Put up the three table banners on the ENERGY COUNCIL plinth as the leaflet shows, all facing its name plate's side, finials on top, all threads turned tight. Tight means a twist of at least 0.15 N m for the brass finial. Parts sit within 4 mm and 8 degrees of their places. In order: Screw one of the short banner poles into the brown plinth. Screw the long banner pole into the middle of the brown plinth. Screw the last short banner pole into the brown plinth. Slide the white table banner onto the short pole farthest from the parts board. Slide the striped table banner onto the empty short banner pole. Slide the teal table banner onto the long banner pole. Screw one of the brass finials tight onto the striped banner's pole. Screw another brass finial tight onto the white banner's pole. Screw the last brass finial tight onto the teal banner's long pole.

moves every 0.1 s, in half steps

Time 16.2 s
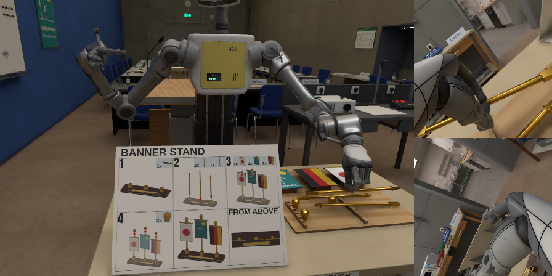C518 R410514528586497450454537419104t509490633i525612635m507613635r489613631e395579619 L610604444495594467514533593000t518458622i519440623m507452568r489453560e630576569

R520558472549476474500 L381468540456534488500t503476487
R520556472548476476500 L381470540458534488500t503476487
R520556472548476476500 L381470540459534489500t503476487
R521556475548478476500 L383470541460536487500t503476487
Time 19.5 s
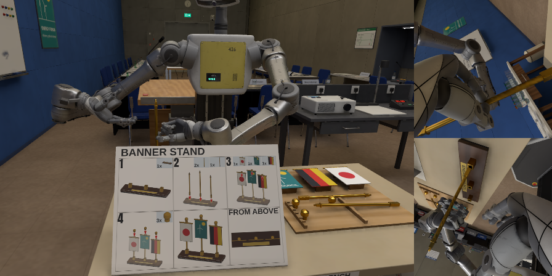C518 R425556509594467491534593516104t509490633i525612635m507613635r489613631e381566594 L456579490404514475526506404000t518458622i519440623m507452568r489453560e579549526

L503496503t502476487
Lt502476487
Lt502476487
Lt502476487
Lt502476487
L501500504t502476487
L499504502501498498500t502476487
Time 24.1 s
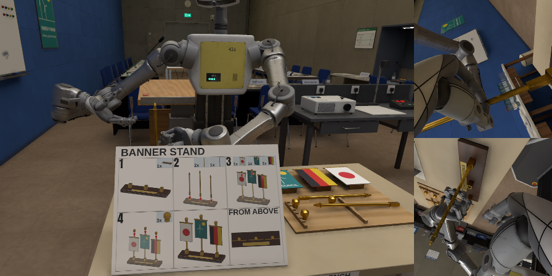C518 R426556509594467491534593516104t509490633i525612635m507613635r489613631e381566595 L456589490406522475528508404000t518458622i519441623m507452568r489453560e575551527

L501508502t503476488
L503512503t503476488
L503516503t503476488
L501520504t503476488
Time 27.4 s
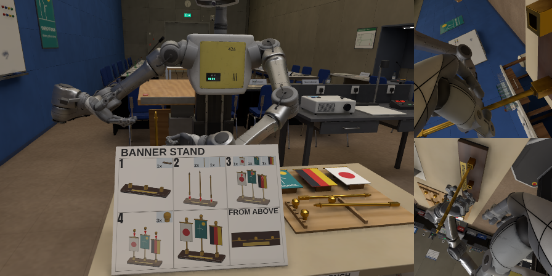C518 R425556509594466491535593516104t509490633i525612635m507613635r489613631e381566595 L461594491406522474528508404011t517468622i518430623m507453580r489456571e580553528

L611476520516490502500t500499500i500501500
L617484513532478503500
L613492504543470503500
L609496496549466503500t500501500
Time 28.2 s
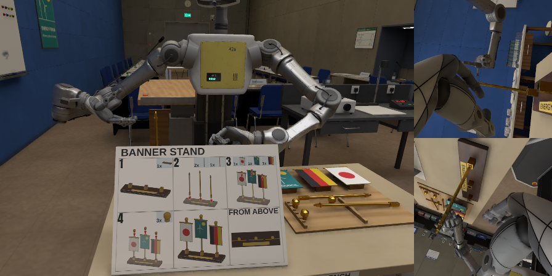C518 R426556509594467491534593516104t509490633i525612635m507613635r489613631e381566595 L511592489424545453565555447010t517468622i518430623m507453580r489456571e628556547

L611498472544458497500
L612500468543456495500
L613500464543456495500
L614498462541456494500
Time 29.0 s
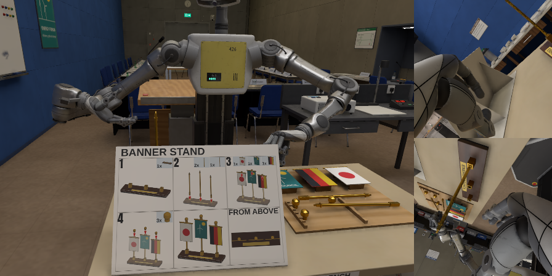C518 R426556509594467491534593516104t509490633i525612635m507613635r489613631e381566595 L560594472460579454576557532010t517468622i518430623m507453580r489456571e652546566

L613506456535452493500
L613508456535452493500
L611510456535450493500
L611512458533448492500
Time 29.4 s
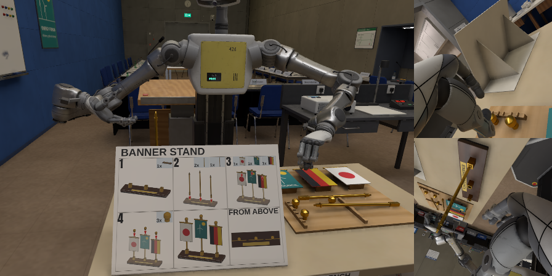C518 R426556509594467491534593516104t509490633i525612635m507613635r489613631e381566595 L585597463478592466559540570010t517468622i518430623m507453580r489456571e657539569

L610514461531448494500
L609518465530448496500
L608522469530446496500
L604524474530444498500
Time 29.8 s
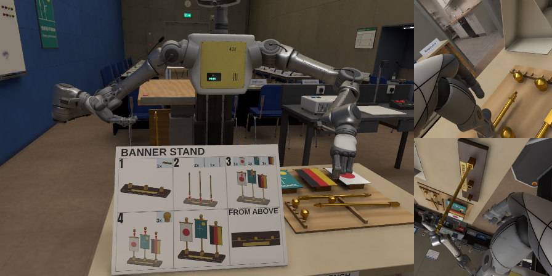C518 R426556509594467491534593516104t509490633i525612635m507613635r489613631e381566595 L608602457490598482527520594010t517468622i518430623m507453580r489456571e657536568

L601526480527446499500
L595530486525448500500
L587530492520454501500
L569526498514466502500
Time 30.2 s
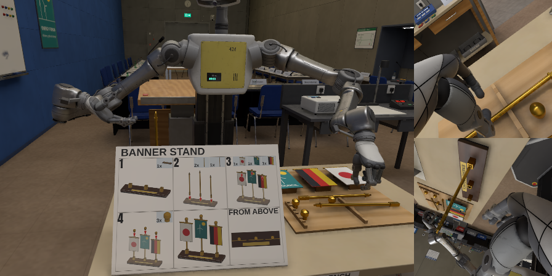C518 R426556509594467491534593516104t509490633i525612635m507613635r489613631e381566595 L627608455491600496493503600010t517468622i518430623m507453580r489456571e656537565

L547520502508478500500
L524510502504490499500
hold
hold
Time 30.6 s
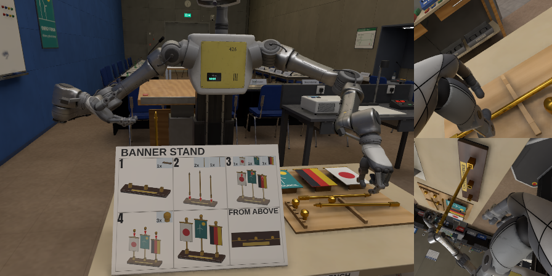C518 R426556509594467491534593516104t509490633i525612635m507613635r489613631e381566595 L632610455491600499486500599010t517468622i518430623m507453580r489456571e655538565

hold
hold
hold
L499502502
hold
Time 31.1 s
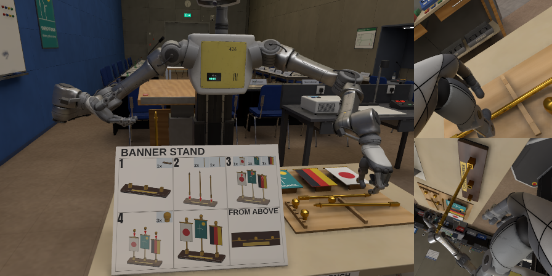C518 R426556509594467491534593516104t509490633i525612635m507613635r489613631e381566595 L632611455491600499486500599010t517468622i518430623m507453580r489456571e655538565

hold
hold
L499512502501498498500
L500528500
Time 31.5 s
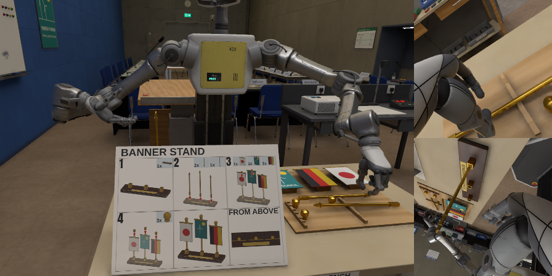C518 R426556510594467491534593516104t509490633i525612635m507613635r489613631e381566595 L631613455492600499485500599010t517468622i518430623m507453580r489456571e655539565

L500540500499500498500
L502542501499500498500
L499540502e486522492
L499532502e488516492
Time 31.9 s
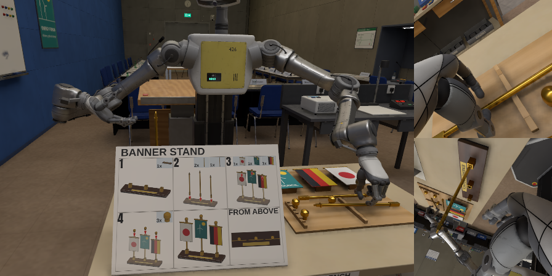C518 R426556509594467491534593516104t509490633i525612635m507613635r489613631e381566595 L632622455493600499485500599010t517468622i518430623m507453580r489456571e652544563

L499522502
L499516502
L499508502
hold
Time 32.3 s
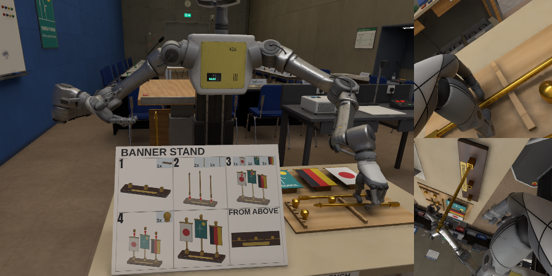C518 R426556509594467491534593516104t509490633i525612635m507613635r489613631e381566595 L631625455493600499485500599010t517468622i518430623m507453580r489456571e650546563

hold
Lt500499500i500501500
Lt501496500i501504500
hold
Lt501496500i501505500
Lt501496500i500504500
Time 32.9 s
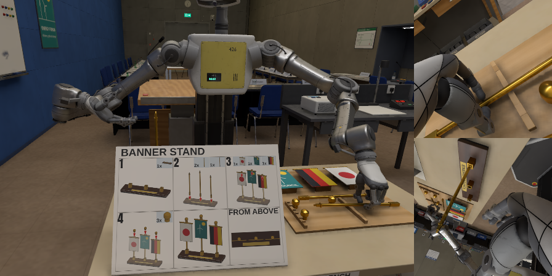C518 R426556509594467491534593516104t509490633i525612635m507613635r489613631e381566595 L631625455493600499485500599004t517464622i519435623m507453580r489456571e650546563

Lt501496500i500504500
Lt501496500i500504500
Lt500501500i500505500
Lt500496499i500504498
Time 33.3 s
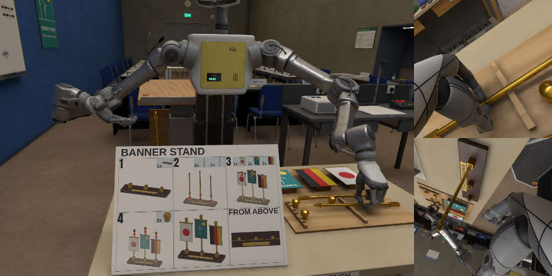C518 R426556509594467491534593516104t509490633i525612635m507613635r489613631e381566595 L631625455493600499485500599000t518461622i519438624m507453580r489456571e650546563

Lt501486495i502512493m500500498r500500498
Lt502476489i504519487m500500496r500500497
Lt503475488i505522486r500500497
Lt503476488i505522486m500500497r500500497
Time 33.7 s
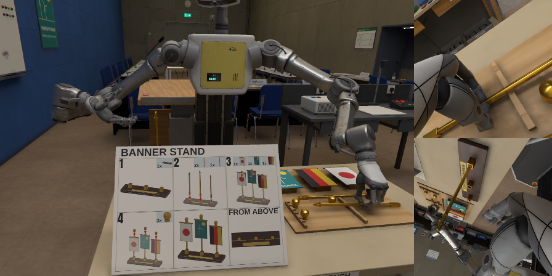C518 R426556509594467491534593516104t509490633i525612635m507613635r489613631e381566595 L631625455493600499485500599000t518459621i519440623m507453576r489456568e650546563

L501492502t502476489m500500497r500500497
L501486502t503476489m500500497r500500497
L501478502t503476488m500500497r500499497
L499474502t503476488m500500497r500499497
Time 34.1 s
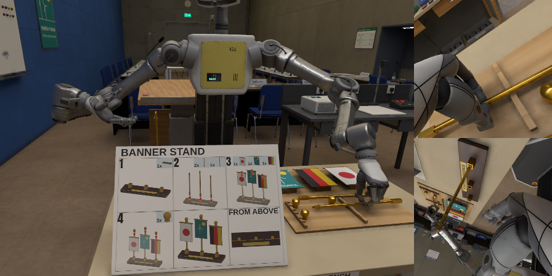C518 R426556509594467491534593516104t509490633i525612635m507613635r489613631e381566595 L631622455493600499485500599000t518458622i519440623m507453573r489456564e651545563

L499464502t503476488m500500497r500499497
L499458502t503476488m500500497r500499497
L499460502t503477488m500499497
L499472502t503477488r500499499
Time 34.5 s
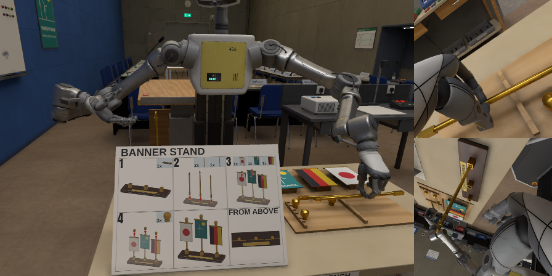C518 R426556509594467491534593516104t509490633i525612635m507613635r489613631e381566595 L631615455493600498485501599000t518458622i519440623m507452569r489455561e653541564

L501484502t503476488r500499499
Lt503476488
Lt503476488
Lt503476488
L497494503499500502500t503476487
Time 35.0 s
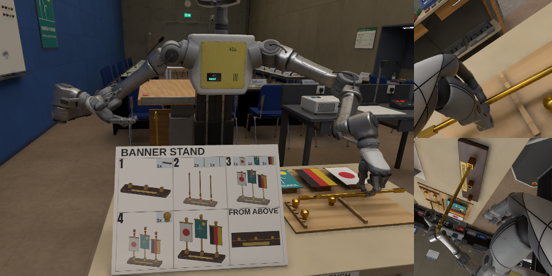C518 R426556509594467491534593516104t509490633i525612635m507613635r489613631e381566595 L631613455493600499485500599000t518458622i519440623m507452568r489454560e654540564

L485478508495502511500t503476487
L471460515491506525500t503476487
L455448521487510540500t503476487
L441444526483514549500t502476487e528478535
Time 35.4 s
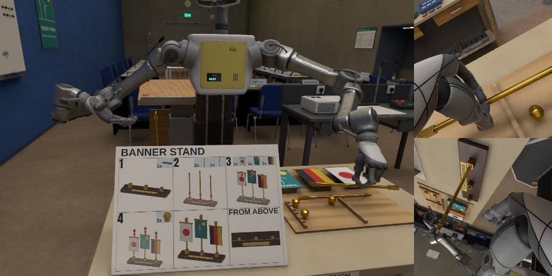C518 R426556509594467491534593516104t509490633i525612635m507613635r489613631e381566595 L625607457477597494489504599000t518458622i519440623m507452568r489454560e658538569

L426444528483516555500t502476488
L417448531484516558500t502476488
L407452531487514557500t502476488
L400456533490512553500t502476487
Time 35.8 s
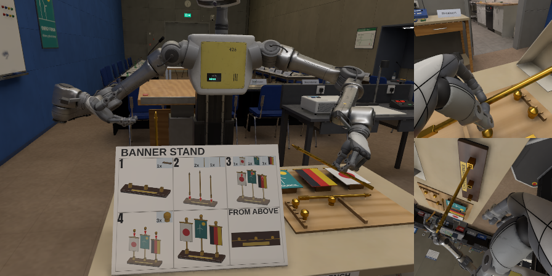C518 R426556509594467491534593516104t509490633i525612635m507613635r489613631e381566595 L609596462445583488496512599000t518458622i519440623m507452568r489454560e662535575

L394460533491512549500t502476487
L391464535492510545500t502476487
L387468534495510542500t502476488e485538496
L385470533497508541500t502476488
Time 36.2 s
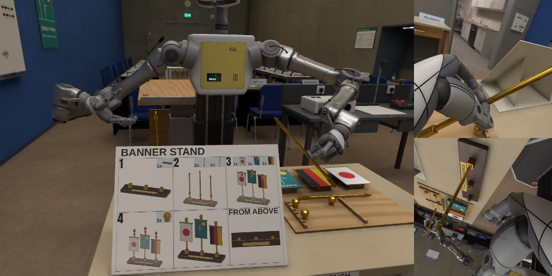C518 R426556509594467491534593516104t509490633i525612635m507613635r489613631e381566595 L583587468418556489499518598000t518458622i519440623m507452568r489454560e661538575

L383472533498508537500t502476488
L383476535499506535500t502476488
L383478535499504533500t502476488
L383480535502504532500t502476488
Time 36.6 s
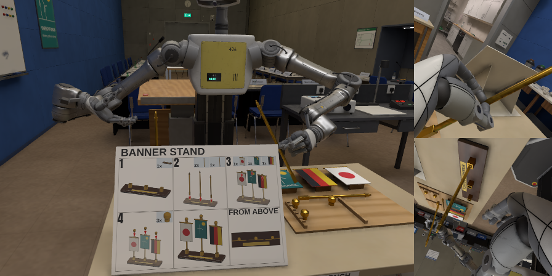C518 R426556509594467491534593516104t509490633i525612635m507613635r489613631e381566595 L558581475406533492498519598000t518458622i519440623m507452568r489454560e656541568

L385486535503504528500t502476487
L387488536503502528500t502476487
L384488537503500526500t502476488
L384490537506498524500t502476488
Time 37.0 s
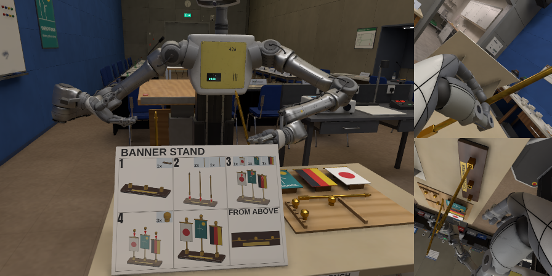C518 R426556509594467491534593516104t509490633i525612635m507613635r489613631e381566595 L533578482401513493496516599000t518458622i519440623m507452568r489454560e647547559

L384494537506496522500t502476488
L386498539509494521500t502476488
L387500542509490519500t502476488
L389502542512486518500t502476488
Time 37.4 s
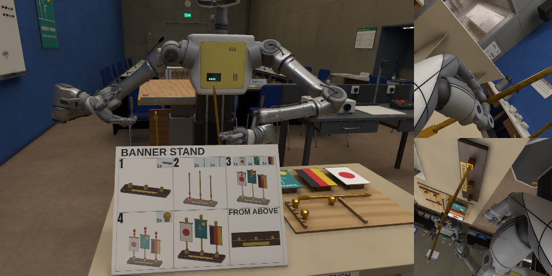C518 R426556509594467491534593516104t509490633i525612635m507613635r489613631e381566595 L509577489401498489489509599000t518458622i519440623m507452568r489454560e632556550

L392508545514482516500t502476488
L405512545515478512500t502476488i505521487
L430514537511480507500t502476487
L457512528507484504500t502476487
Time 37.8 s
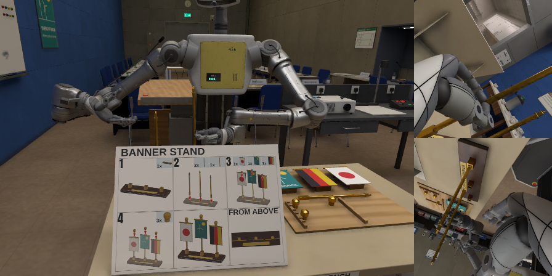C518 R425556509594467491534593516104t509490633i525612635m507613635r489613631e381566595 L489580496404491474474498597000t518458622i519440623m507452568r489454560e614569548

L481506516t502476487
Lt502476487
Lt502476487
Lt502476487
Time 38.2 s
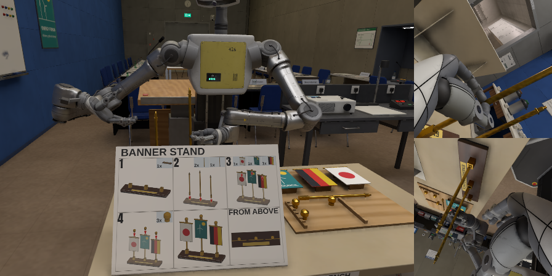C518 R426556509594467491534593516104t509490633i525612635m507613635r489613631e381566594 L486581498405490471471496596000t518458622i519440623m507452568r489454560e610572549

Lt502476487
L501498502t502476487
L501500504499500502500t502476487
L502502507t502476487
L502502507499500504500t502476487
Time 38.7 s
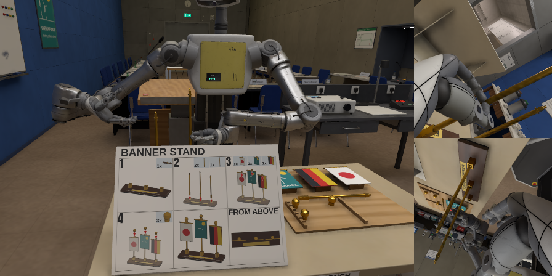C518 R426556509594467491534593516104t509490633i525612635m507613635r489613631e381566595 L486581498405490471471496596000t518458622i519440623m507452568r489454560e610573550

Lt502476487
Lt502476487
Lt502476487
Lt502476487
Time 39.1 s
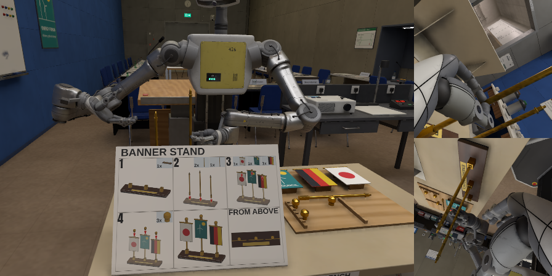C518 R426556509594467491534593516104t509490633i525612635m507613635r489613631e381566595 L486581499405488471471496596000t518458622i519440623m507452568r489454560e610574551

Lt502476487
Lt502476487
L503498503t502476487
Lt502476487
Lt502476487
Lt502476487
Lt502476487
Lt502476487
L502500501t502476487
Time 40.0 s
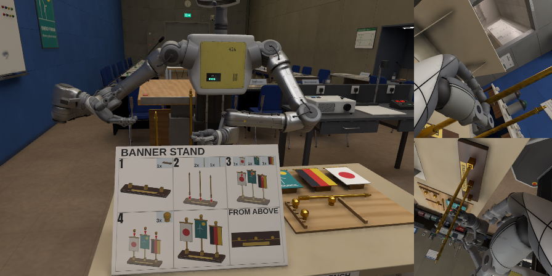C518 R426556509594467491534593516104t509490633i525612635m507613635r489613631e381566595 L486581499405488471471496596000t518458622i519440623m507452568r489454560e610574551

L502504501t502476487
L501506502t502476487
L501506502502500501500t502476487
L501506502t502476487
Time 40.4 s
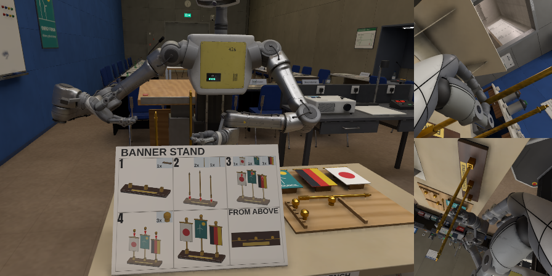C518 R426556509594467491534593516104t509490633i525612635m507613635r489613631e381566595 L486583499405488471471495596000t518458622i519440623m507452568r489454560e610575552

L501508502t502476487
L501512502t502476487
L503516503t502476487
L503520503t502476487
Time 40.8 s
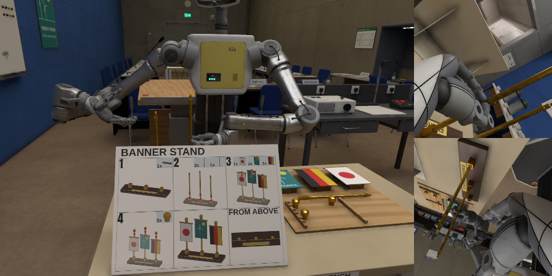C518 R426556509594467491534593516104t509490633i525612635m507613635r489613631e381566595 L486586498405488471471495596000t518458622i519440623m507452568r489454560e609576553

L501520502t502476487
L501516502t502476487e494502500
L501512502t502476487
L501508502t502476487
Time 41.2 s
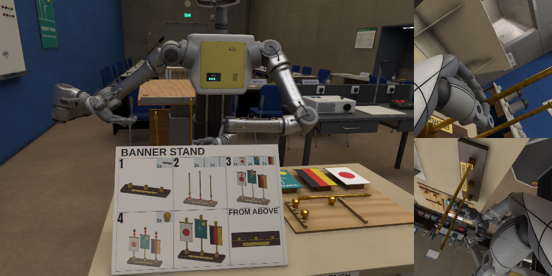C518 R426556509594467491534593516104t509490633i525612635m507613635r489613631e381566595 L486590499405488471471495596000t518458622i519440623m507452568r489454560e609577554

L501504502t502476487
L501500502t502476487
Lt502476487
Lt501476487
Lt501476487
Lt501481491i503516491
